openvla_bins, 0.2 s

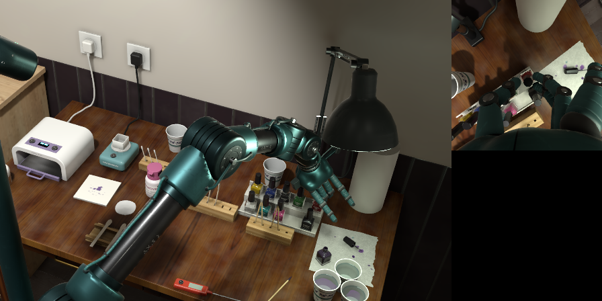R 268 119 1780, 29 57 77, 59 53 -61, 21, tips 0 -20 144, 35 100 132, 12 18 147, -12 19 147, -35 102 130. Camera 1299, 6 -78 -63

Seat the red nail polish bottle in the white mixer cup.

128 128 127 132 77 87 43 128 128 128 128 128 128 128 128 128 128 128 128 128 128 128
